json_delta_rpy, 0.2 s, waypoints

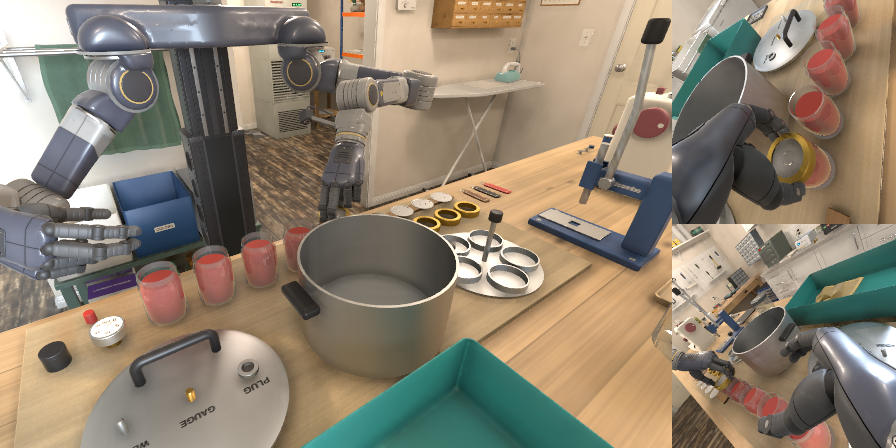R 455 -298 205, -25 91 -33, 96 27 0, 79, tips 15 0 124, 23 94 125, 6 94 125, -10 40 66, -21 39 60. L 437 74 105, 1 1 -100, -66 75 0, 57, tips 15 -12 124, 24 -84 125, 7 -83 125, -9 -41 57, -21 -41 52. Base. Camera 966 -279 450, -72 48 -50, 55 83 0

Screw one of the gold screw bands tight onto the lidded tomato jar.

{"right": {"position": {"x": -0.1, "y": 0.4, "z": 0.3}, "thumb": {"thumb_x": 0.0, "thumb_y": -0.1, "thumb_z": 0.0}, "index": {"index_x": 0.0, "index_y": 0.2, "index_z": 0.0}, "middle": {"middle_x": 0.0, "middle_y": 0.2, "middle_z": 0.0}, "ring": {"ring_x": -0.3, "ring_y": 0.1, "ring_z": 0.5}, "little": {"little_x": 0.7, "little_y": 0.1, "little_z": 0.0}}, "left": {"position": {"x": -1.8, "y": 0.7, "z": -1.1}, "rotation": {"roll": -0.2, "pitch": 0.6, "yaw": -5.8}, "grip": 0.45, "thumb": {"thumb_x": 0.5, "thumb_y": -2.4, "thumb_z": 0.0}, "index": {"index_x": 0.0, "index_y": 1.0, "index_z": 0.0}, "middle": {"middle_x": 0.0, "middle_y": 1.0, "middle_z": 0.0}, "ring": {"ring_x": -0.1, "ring_y": 0.3, "ring_z": 0.6}, "little": {"little_x": 0.2, "little_y": 0.0, "little_z": 0.6}}, "base": {"forward": -0.2, "left": 0.0, "turn_left": 0.0}}
